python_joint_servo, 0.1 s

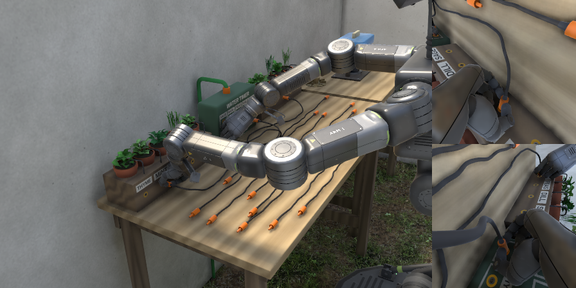R joints 95 4 -112 61 91 -22 -47, 657 99 833, 66 -2 -75, -8 99 -9, 2, tips 20 34 107, 19 58 108, 7 45 63, -11 43 56, -22 42 51. L joints 75 52 -65 57 96 -61 -120, 654 444 836, 66 26 -70, 9 90 42, 2, tips 19 -35 107, 18 -59 107, 7 -45 63, -11 -43 56, -22 -42 51. Torso joints 228. Base. Camera -140 1270 1524, 53 -73 -44, -83 -56 -6
right.servo_j([1.666, 0.066, -1.952, 1.061, 1.582, -0.380, -0.829])
right.gripper.move(0.002)
right.move_thumb(0.020, 0.034, 0.107)
right.move_index(0.019, 0.058, 0.108)
right.move_middle(0.007, 0.045, 0.063)
right.move_ring(-0.011, 0.043, 0.056)
right.move_little(-0.022, 0.042, 0.051)
left.servo_j([1.306, 0.908, -1.134, 0.991, 1.675, -1.062, -2.098])
left.gripper.move(0.002)
left.move_thumb(0.019, -0.035, 0.107)
left.move_index(0.018, -0.059, 0.107)
left.move_middle(0.007, -0.045, 0.063)
left.move_ring(-0.011, -0.043, 0.056)
left.move_little(-0.022, -0.042, 0.051)
torso.move(0.228)
base.move(0.000, 0.000, 0.000)

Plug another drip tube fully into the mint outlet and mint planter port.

right.servo_j([1.655, 0.068, -1.939, 1.043, 1.600, -0.381, -0.867])
right.gripper.move(0.000)
right.move_thumb(0.020, 0.058, 0.091)
right.move_index(0.023, 0.036, 0.092)
right.move_middle(0.007, 0.044, 0.063)
right.move_little(-0.021, 0.042, 0.051)
left.servo_j([1.310, 0.895, -1.132, 0.971, 1.676, -1.059, -2.110])
left.gripper.move(0.000)
left.move_thumb(0.020, -0.057, 0.092)
left.move_index(0.023, -0.038, 0.093)
left.move_middle(0.007, -0.045, 0.062)
